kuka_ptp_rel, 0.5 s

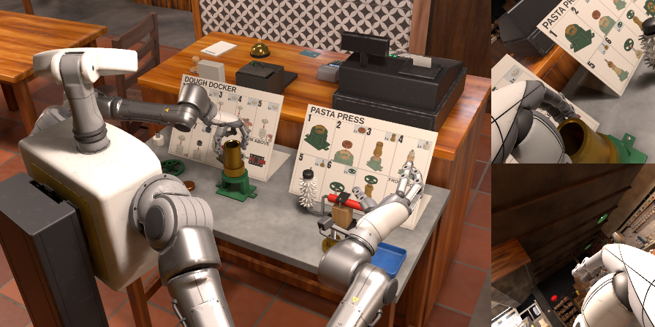R joints -33 53 38 128 -117 2 -106, 452 -435 448, 79 62 2, 55 -71 43, 104, tips 9 -10 133, 25 112 135, 7 113 135, -11 113 131. L joints 46 60 -57 119 42 -64 53, 634 220 172, -1 -1 -100, -95 30 1, 63, tips 12 -11 134, 26 -90 135, 7 -90 135, -11 -43 72. Torso joints 807. Base. Camera -427 -936 1174, 57 59 -56, 69 -72 -6

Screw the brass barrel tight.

R: PTP_REL {A1 -0.07, A2 -0.13, A3 -0.05, A4 0.11, A5 -0.08, A6 -0.05, A7 -0.06}
L: PTP_REL {A1 1.50, A2 -14.71, A3 1.05, A4 -3.68, A5 -11.19, A6 -39.15, A7 41.79}
L: GRIP(43.5)
L: SET_thumb({thumb_x 1.8, thumb_y -11.5, thumb_z 0.1})
L: SET_index({index_x 0.0, index_y 12.1, index_z 0.0})
L: SET_middle({middle_x 0.0, middle_y 11.7, middle_z 0.0})
SET_torso({t1 1.0})
